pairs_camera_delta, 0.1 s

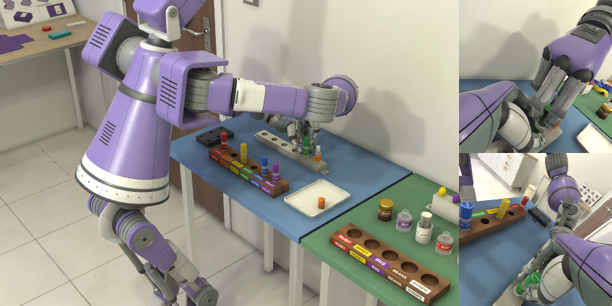R 257 -44 1944, 4 86 50, -80 -28 53, 11, tips 15 34 124, 24 61 125, 6 61 125, -10 41 60. L 256 -13 1968, 26 86 -43, -96 17 -23, 14, tips 15 -31 124, 23 -59 126, 7 -60 126, -10 -44 55. Base. Camera 1868, -3 -86 -51

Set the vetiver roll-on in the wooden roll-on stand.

R: position x=+1 y=+0 z=-1 rotation rx=+1.1 ry=+19.1 rz=+10.8 grip=-11 thumb thumb_x=+3 thumb_y=+23 thumb_z=-9 index index_x=-2 index_y=-12 index_z=-4 middle middle_x=+0 middle_y=-12 middle_z=-5 ring ring_x=+0 ring_y=+1 ring_z=-3 | L: position x=+0 y=+0 z=+0 grip=-14 thumb thumb_x=+2 thumb_y=-12 thumb_z=-3 index index_x=-1 index_y=+6 index_z=-2 middle middle_x=+0 middle_y=+6 middle_z=-2 ring ring_x=+0 ring_y=+0 ring_z=+0 | base forward=+0 left=+0 turn_left=+0.0
